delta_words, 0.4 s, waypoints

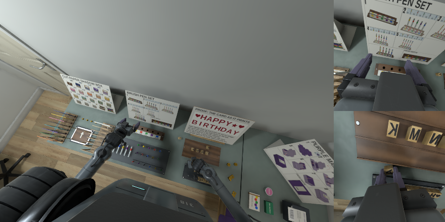R 202 983 -110, 0 100 0, 99 0 11, 23. L -250 777 173, 18 74 65, 96 0 -26, 94. Base. Camera 1006, 0 95 31, 100 0 0

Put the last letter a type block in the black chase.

R up 29 near 3 cw 3 close 6
